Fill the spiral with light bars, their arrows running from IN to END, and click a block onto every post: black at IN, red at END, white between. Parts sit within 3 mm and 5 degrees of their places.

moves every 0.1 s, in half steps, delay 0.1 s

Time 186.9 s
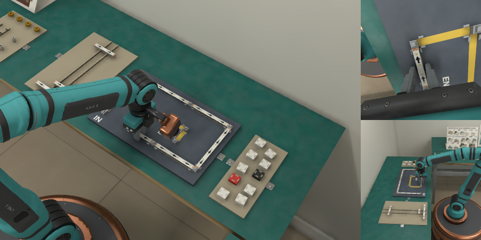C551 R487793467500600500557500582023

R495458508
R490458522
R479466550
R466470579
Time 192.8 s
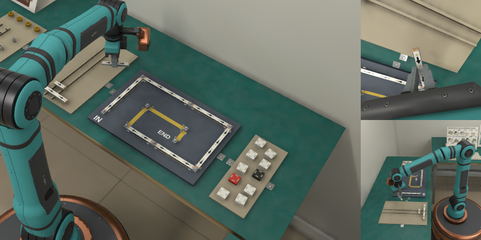C551 R461781536500600500498500600013

R541496409500454500500
R541498409500454500500
R541502409499454498500
R541502409499452498500
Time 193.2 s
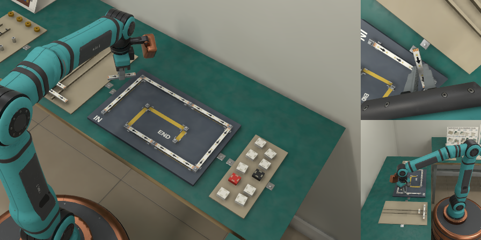C551 R468781518499600500467500594013

R541504409499452498500
R541508409500454500500
R541510409500454500500
R541514409499454498500
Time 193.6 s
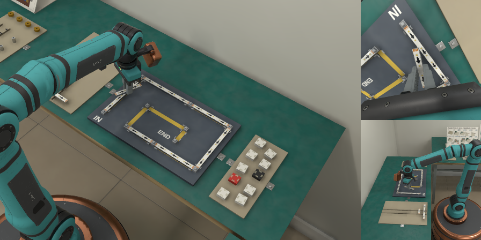C551 R476783503499600500442499581013

R538514413499454498500
R535518423499454498500
R526518439500460500500
R519518458500470500500
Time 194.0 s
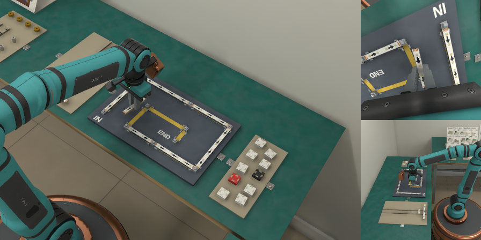C551 R481786491500600500424500565013

R510512478499482498500
hold
hold
R499498498500500500500
